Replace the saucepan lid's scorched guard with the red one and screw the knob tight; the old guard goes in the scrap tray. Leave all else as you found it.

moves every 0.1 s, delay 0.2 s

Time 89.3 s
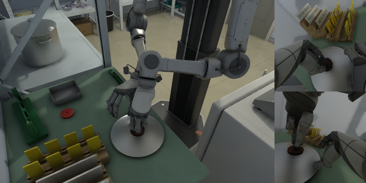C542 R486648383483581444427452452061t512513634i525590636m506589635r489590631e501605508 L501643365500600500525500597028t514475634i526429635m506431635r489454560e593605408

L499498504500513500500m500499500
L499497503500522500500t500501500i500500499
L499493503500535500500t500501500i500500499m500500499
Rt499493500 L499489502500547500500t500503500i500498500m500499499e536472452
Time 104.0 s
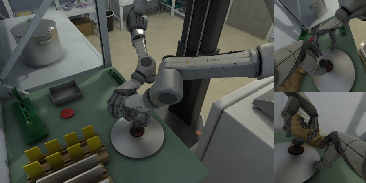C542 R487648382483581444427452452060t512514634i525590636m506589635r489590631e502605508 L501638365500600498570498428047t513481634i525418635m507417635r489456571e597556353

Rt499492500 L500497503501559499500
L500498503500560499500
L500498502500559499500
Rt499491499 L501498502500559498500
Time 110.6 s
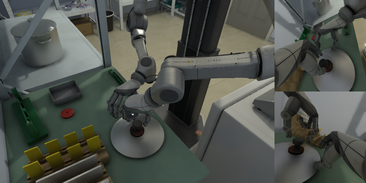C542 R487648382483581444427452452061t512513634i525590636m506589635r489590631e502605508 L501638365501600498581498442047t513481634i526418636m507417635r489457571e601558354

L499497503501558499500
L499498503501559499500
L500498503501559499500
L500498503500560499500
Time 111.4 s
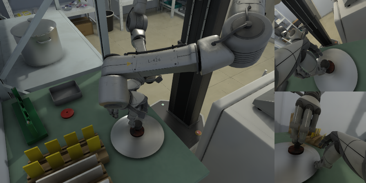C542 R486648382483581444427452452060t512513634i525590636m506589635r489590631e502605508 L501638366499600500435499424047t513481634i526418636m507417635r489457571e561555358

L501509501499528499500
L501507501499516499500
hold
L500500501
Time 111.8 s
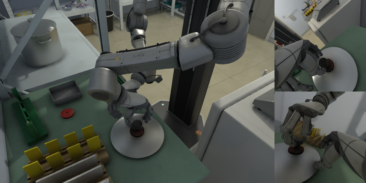C542 R486648382483581444427452452060t512513634i525590636m506589635r489590631e502605508 L501642366500600500409500459047t513481634i526418636m507417635r489457571e554555361

Rt499492501 L500499501500500500500
hold
Li500501500
Rt499492500 Lt501497500i500504500m500503500
Rt499491499 Lt501496500i500505500m500504500
L500500500t501496500i500506500m500504500
Lt500501500i500506500m500504500
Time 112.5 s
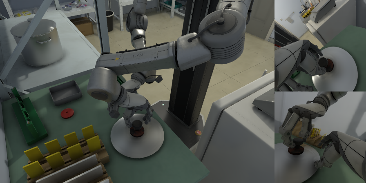C542 R486648382483581444427452452060t512514635i525590636m506589635r489590631e502605508 L501642366500600500408500460043t514479634i526420636m507419635r489457571e554555361

Rt499491500 Li500506500m500504500
Rt499491500 Li500506500m500504500
Rt498490500 Li500506500m500504500
Li500501499m500504500
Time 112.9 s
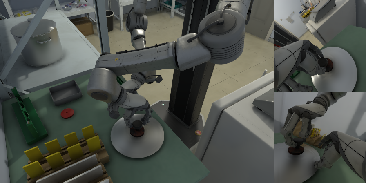C542 R486648382483581444427452452060t512513634i525590636m506589635r489590631e502605508 L501642366500600500408500460037t514480634i526429636m507425635r489457571e554555361

L499499501500498500500i500500499m500504500
L499500501500495500500m500504500
L500500502500488500500m500504500
Rt498490499 L500499502500479500500i499500500m500504500
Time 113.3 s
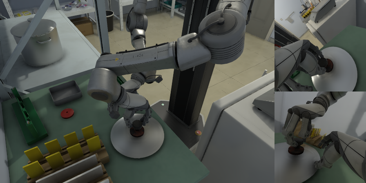C542 R486648382483581444427452452061t512513634i525590636m506589635r489590631e502605508 L501642366500600500410500457034t514480634i526429635m507430635r489457571e554555361

L500499501500467500500m500505500
L500500500500455500500t500497500m501500500
L500500500500447500500t502481497i499508498m500506497r500500498e532504491
L500500500500443501500t503467491i499515496m499514493r500500497
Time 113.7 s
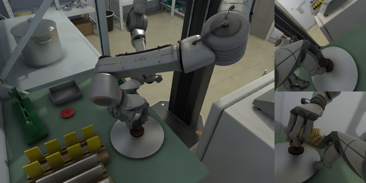C542 R486648382483581444427452452061t512512634i525590636m506589635r489590631e502605508 L501642366500600500431500427033t514480634i525429635m507433636r489457571e560557360

Rt499491500 L501499500500441501500t504460486i498518494m499518491r500500497
Rt499492500 L502499500500441501500t504462486m499518491r500500497e555504491
L501499500500443501500t504461486i497520493m498520491r500500497
Rt499493500 L501499501500447501500t504461486m498520491r500500497
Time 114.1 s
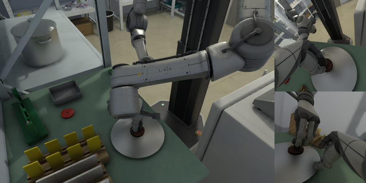C542 R486648382483581444427452452062t512512634i525590636m506589635r489590631e502605508 L500642366501600499508499400028t514476634i526431635m508433635r489457568e580559355

L501499501500452501500t504461486r500499497
L501500501500457501500t504461485r500499497
L501500501500459501500t504460485m499518491r500499497
L500500502500458502500t504460485r500499498
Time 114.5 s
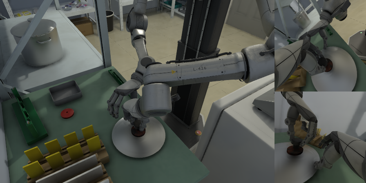C542 R487648382483581444427452452061t512512634i525590636m506589635r489590631e502605508 L501642365502600500574499432028t514476634i526431635m507434635r489456564e599560355

L500500504499457502500t504460485r500499498e530541532
Rt499493500 L500500504499457501500t504460485r500499499e524553544
L500500503499455501500t504460485r500498499
Rt499494500 L499500503499452501500t504460485
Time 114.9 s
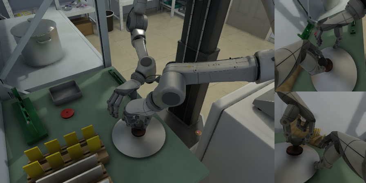C542 R486648382483581444427452452061t512512634i525590636m506589635r489590631e502605508 L501642365501600501600499495027t514476634i526431635m505434635r489454561e611574366

L499500503499448500500t504460485
L499500503499445500500t504460485
L499500504499442500500t504460485
L499500504498441500500t504460486e449533559
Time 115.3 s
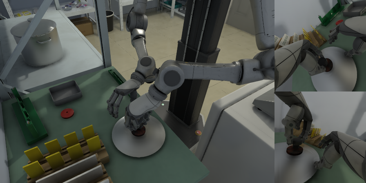C542 R486648383483581444427452452061t512512634i525590636m506589635r489590631e501605508 L501642364500600501583499556027t514476634i526431635m505434635r489453560e608597392

L499499505498455499500t503461486e457519540
Rt499494500 L498499505499478499500t503461485
Lt503461485i496521492
L499500503t503461485
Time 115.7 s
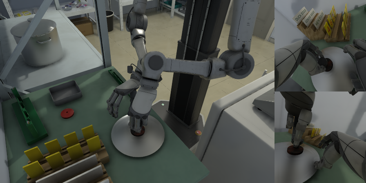C542 R486648383483581444427452452061t512512634i525590636m506589635r489590631e501605508 L501642364500600500526500596027t514476634i526430635m505434635r489453560e593606409

Lt503462486
L499498504t503462486
L499496504t503462486
L498494503t502462486
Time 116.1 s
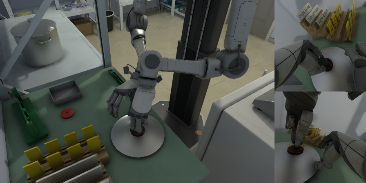C542 R486648383483581444427452452061t512512634i525590636m506589635r489590631e502605508 L501642364500600500524500597027t514475634i525430635m505434635r489453560e593606409

L498493503t502462486m501518492
Rt499494501 L499493502t502461486
Lt502461486
Lt502461485i498521492
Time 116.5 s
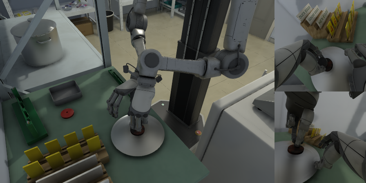C542 R486648383483581444427452452061t512512634i525590636m506589635r489590631e502605508 L501641365500600500525500597028t514476634i525430635m506434635r489453560e592606409

Rt499494500 Lt502461485m499517492
Lt502461485
L500499502t502461485
L500501502t502461485
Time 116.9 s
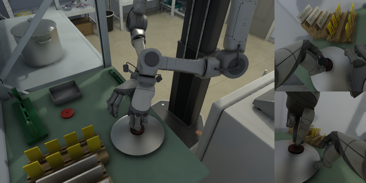C542 R486648383483581444427452452060t512513634i525590636m506589635r489590631e502605508 L501640365500600499525501597028t514476634i526431635m507434635r489453560e592606409

L500502502t502461485
Rt499493500 L500503502t502461485
Lt502461485
L499501503t502461485
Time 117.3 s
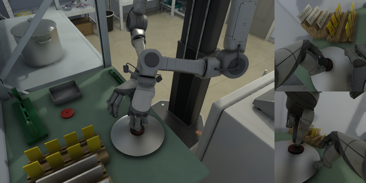C542 R486648383483581444427452452060t512513634i525590636m506589635r489590631e502605508 L501641364500600499525501597028t514476634i526431635m507433635r489453560e593606409

Lt502462486
Rt499493499 Lt502462486
L500499501500500500500t502462486
Rt499492500 Lt502462486
Lt502461486
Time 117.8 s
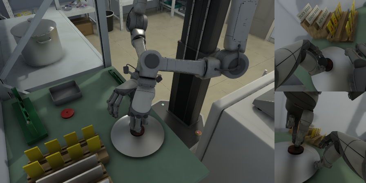C542 R486648383483581444427452452061t512513634i525590636m506589635r489590631e502605508 L501642364500600499525501597028t514475634i526430635m507433635r489453560e593606409

Rt499493500 Lt502461486
Lt502462486
L500499501t502462486
Lt502461485
Lt502461485
Lt502461486
Lt500474492i497514495m499512495
L500499504500503500500t500494499i499503499m500503499
Rt499493501 L499499506500507500500t500501500i500499500m500499500
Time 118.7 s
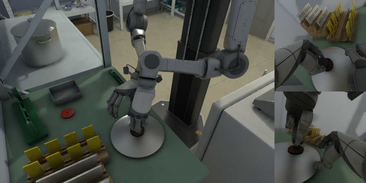C542 R486648382483581444427452452061t512513633i525590636m506589635r489590631e502605508 L501642364500600499525501597028t514476634i526430635m507433635r489453560e593606409

L499499505501514500500
L500498504501524500500t500501500i500501500
L500494503500538500500t500502500i500501500m500502499e534483464
L500490503500548500500t499504500i500499500m500500499e539471449
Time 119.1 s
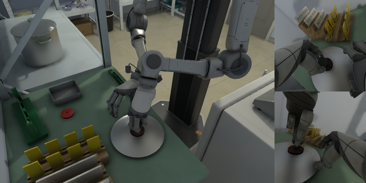C542 R486648383483581444427452452061t512513634i525590636m506589635r489590631e502605508 L501642365500600500539500592033t514476634i526427636m507428636r489453560e598604405

L501488502501551500500t499505500i499494499m500493498r500502504
L501489502502550500500t499505500i499491499m500489498r500503507
L500493501502550501500t500502500r500503507
Rt499492499 L500497501501551501500t500499500i500497500m500496500r500501506
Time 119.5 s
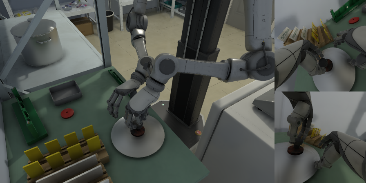C542 R486648382483581444427452452060t512513634i525590636m506589635r489590631e502605508 L501638365501600499588500548041t513481634i526423635m507424635r489454563e611590382

L501498501501550500500m500500501r500500504
L501498500501550500500r500500503
Rt499492500 L501498499502549500500e467451463
L501498499502549500500
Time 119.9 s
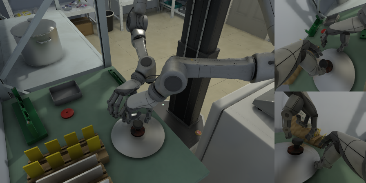C542 R486648382483581444427452452061t512513633i525590636m506589635r489590631e502605508 L501638366500600498594499467047t513481634i526418635m507418635r489456571e608565359

L500497502502550500500
L500498503501550500500
L500503503501548499500
L500507502501543499500
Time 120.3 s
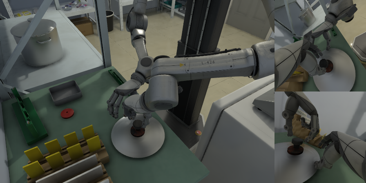C542 R486648382483581444427452452061t512513634i525590636m506589635r489590631e502605508 L501638366499600499549500413047t513481634i526418635m507418635r489456571e592556353

L500509502501532499500
L500508502500520499500
L501505501500509499500
L501501501500503499500
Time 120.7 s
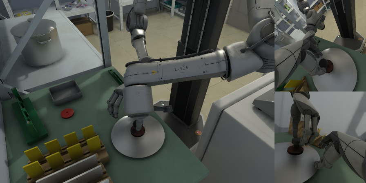C542 R486648382483581444427452452061t512513634i525590636m506589635r489590631e502605508 L501641366499600500506500400047t513481634i526418635m507418635r489456571e577558355

hold
hold
L499499501499500500500t500498500i500502500m500503500
Lt501495500i500504500m500505500
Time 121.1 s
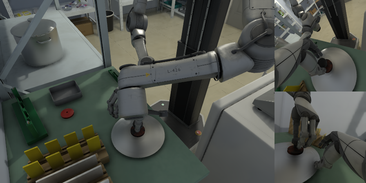C542 R487648382483581444427452452061t512513634i525590636m506589635r489590631e502605508 L501642366500600500501500400047t513481634i526418635m507418635r489456571e576558356

Li500504500m500505500
L500500501t500501500i500504500m500505500
Li500504500m500505500
Rt499492501 Lt500501500i500504500m500505500
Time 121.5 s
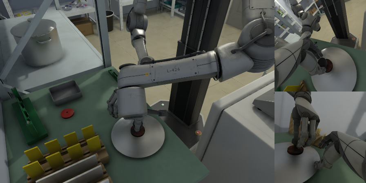C542 R486648382483581444427452452061t512513634i525590636m506589635r489590631e502605508 L501642366500600500501500400040t514478634i526422635m507423635r489456571e576558356

Li500504500m500506500
Li500504500m500506500
L500499501500497500500i500504500m500506500
L500500501500493500500i500504500m500501499
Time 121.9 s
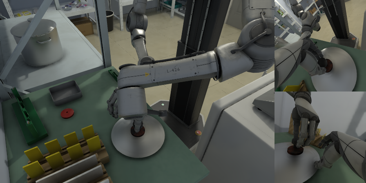C542 R486648382483581444427452452060t512513635i525590636m506589635r489590631e502605508 L501642366500600500501500400035t514480634i526427635m507430636r489456571e576558356

Rt499491499 L500500500500484500500i500504500m500500499
L501500500500474500500i500504500
L501500500500462500500t501484497i499505498m499508497r500500499
L501500500499453501500t503469492i498511496m499516494r500500497e545501498
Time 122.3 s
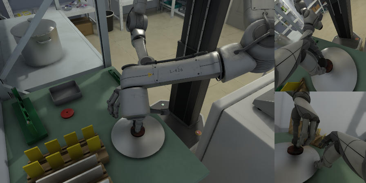C542 R486648382483581444427452452060t512513634i525590636m506589635r489590631e502605508 L501642366501600500523500403033t513480634i526431636m507431635r489456571e582559355

Rt498490500 L501500500499454501500t504459486i497517493m499521490
L501499501500459501500t504461486r500500497
L500500501500462501500t504461486i497518493m498522490r500500497
L500500501500464501500t504461486r500500497
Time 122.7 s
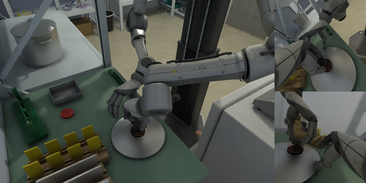C542 R487648382483581444427452452061t512512634i525590636m506589635r489590631e502605508 L501642365501600499572499431029t514477634i526432635m508431635r489456568e599560355

L500499502500463501500t504461486r500500497
Rt499491499 L500500502499461501500t504461486r500499497e525544535
L500500502499460501500t504461486r500499497
L501500502499460501500t504461486r500499497
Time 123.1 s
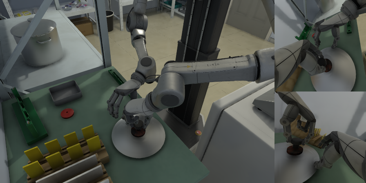C542 R487648382483581444427452452062t512512634i525590636m506589635r489590631e502605508 L501642365501600500599499485028t514476634i525432635m505432635r489456564e610571364

Rt499492500 L501500502499457501500t503461486r500499498
Rt499493500 L501500502499454500500t503461486
Rt499494500 L500500502499451500500t503461486r500498499
L500500502499448500500t503461486
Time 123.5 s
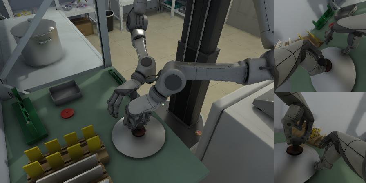C542 R486648382483581444427452452062t512511633i525590636m506589635r489590631e502605508 L501642365500600501593500538028t514476634i525432635m505432635r489455561e611591385

Rt499494500 L500500502499447499500t503461486
Rt499495500 L500500503499451499500t502461486e454522545
L500500504499469499500t502461486
L500500504499488499500t502461486
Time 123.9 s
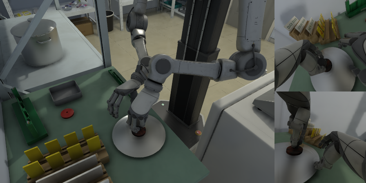C542 R486648382483581444427452452062t512511633i525590636m506589635r489590631e502605508 L501642365499600501543500590028t514476634i525432635m505432635r489453560e596605408

L500500503t502462486
Rt499496501 Lt502462486
Lt502462486
L499498503t501462486
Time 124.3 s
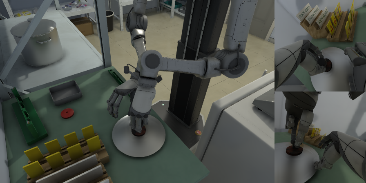C542 R486648383483581444427452452062t512512634i525590636m506589635r489590631e502605508 L501642365500600499525501597028t514476634i525432635m505432635r489453560e593606410

Rt499496500 L499495503t501462486i497519493
L499494502t501462486
L499494502t501462486
L500495502t501462486i498519493
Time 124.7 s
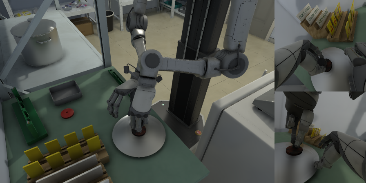C542 R486648383483581444427452452061t512512634i525590636m506589635r489590631e502605508 L501641365500600499525501597028t514476634i525432635m505432635r489453560e593606410

Lt500462486
L500499501t500462486
Lt500462486
Rt499494500 L500497501t500462486
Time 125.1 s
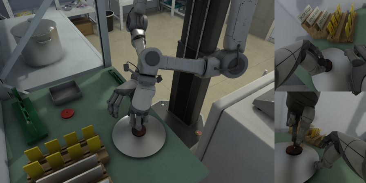C542 R486648382483581444427452452060t512513634i525590636m506589635r489590631e502605508 L501640365500600500525500597028t514476634i525432635m505432635r489453560e592606410

R499498499 L500488501t500462486
R499494498 L500477501t500461486
R500491498 L500469501t499461486
R500489502t500501500 L499464503499500501500t499461486e491496492
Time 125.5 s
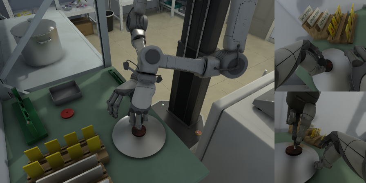C542 R486648382483581444427452452064t512509634i525590636m506589635r489590631e502605508 L501635365500600500525500597028t514476634i525432635m505432635r489453560e591606409

R499491512t501503500 L492463509496502505500t499461486e493497494
R497494522t501504500 L483464515493504510500t499461486
R495494534 L472470523490506513500t499461486
R492493544 L463479528490508513500t499461486
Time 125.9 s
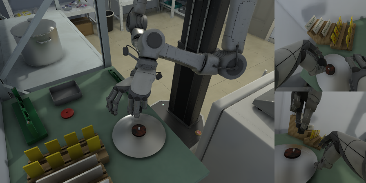C542 R486644385483581444427451452063t512511634i525590636m506589635r489590631e501606512 L497620367492600495527507596028t514476634i525432635m505432635r489453560e589605408

R491492549e490504547 L459496529495509508500t499461486e483500504
R492492550e489501549 L459513526500509501500t498461486
R492493550e491499549 L467531519503507494500t498461486
R492493550e493497549 L475544514505505491500t498461486e479495495
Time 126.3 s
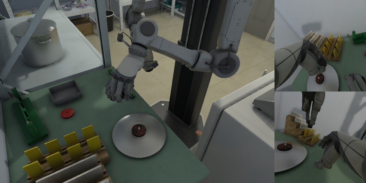C542 R482641405483581444427451452062t512512634i525590636m506589635r489590631e498608532 L481618379480597488537518591028t514476634i525432635m505432635r489453560e582605410

R493493549e493494547 L481551511506504490500t498461486e481493489
R494493545 L484551509506504490500t498461486e480493491
R495494535 L487546508505503492500t498461486e482492489
R496496523 L491539505503502494500t497461486e486493490
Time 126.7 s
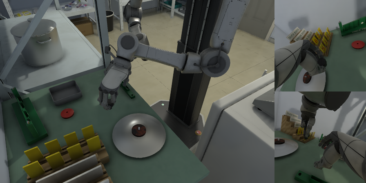C542 R479638425483581444427451452062t512512634i525590636m506589635r489590631e496606552 L471638384494600496545506589028t514476634i525432635m505432635r489453560e574603408

R499498512 L496530501502501497500t497461486e492496496
L500522500t497461486e497499501
L502511500t497461486m501521491
Lt497461486
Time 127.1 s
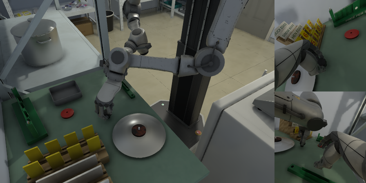C542 R478637432483581444427451452062t512512634i525590636m506589635r489590631e495604559 L469651386500600499547500588028t514476634i525432635m505432635r489453560e570601406

Lt497462486m499521491
Lt497461486m497520491
Lt497462486
Lt497462486m499521490
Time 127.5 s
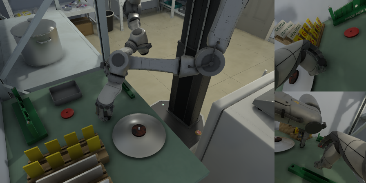C542 R478637432483581444427451452062t512512634i525590636m506589635r489590631e495604559 L469652386500600500547501588028t514476634i526432635m506432636r489453560e570601406

Lt496462486
R502499499 Lt496462486m500521490
Lt496462486m501521490
R501500500 Lt496461486
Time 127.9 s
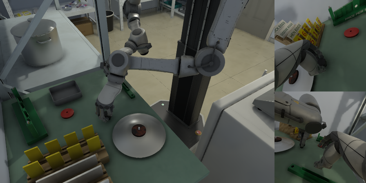C542 R478637431483581444427451452062t512512634i525590636m506589635r489590631e495604559 L469652386500600500547501588028t514477634i526432635m506432636r489453560e570601406

Lt496461486m498520491
Lt496461485
Lt497479495i498509497m499510496
Lt500501500i500501500m501500500
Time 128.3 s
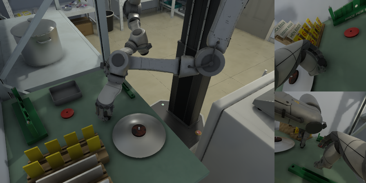C542 R478637431483581444427451452062t512512634i525590636m506589635r489590631e495604558 L469652386500600500547501588028t514477634i526433635m507432636r489453560e570601406

R501499500 L501500500i500499500
Lm501500500
Lt500499500i500499500m500499500
Lt500500499i500499500
